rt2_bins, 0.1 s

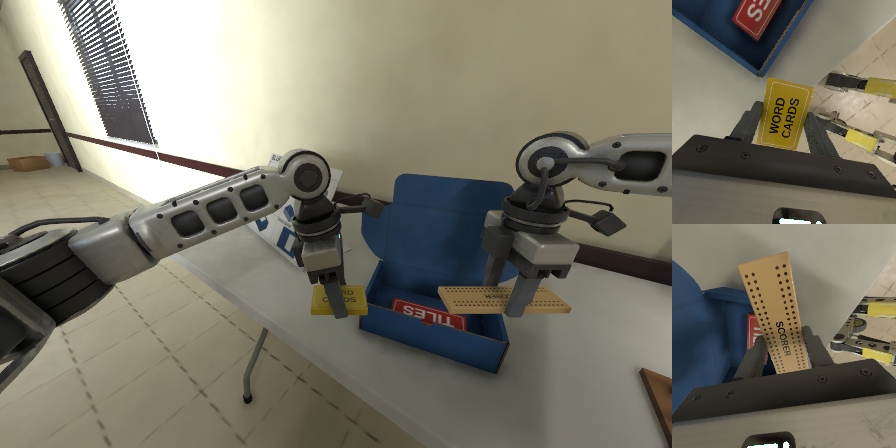R 429 -262 152, 0 0 -100, -100 0 0, 50. L 449 -8 136, 0 -24 -97, -100 0 0, 58. Base. Camera 132 0 412, 91 -1 -42, -1 -100 0

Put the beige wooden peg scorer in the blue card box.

0 128 128 128 128 128 128 146 128 128 128 128 128 128 126 135 128 117
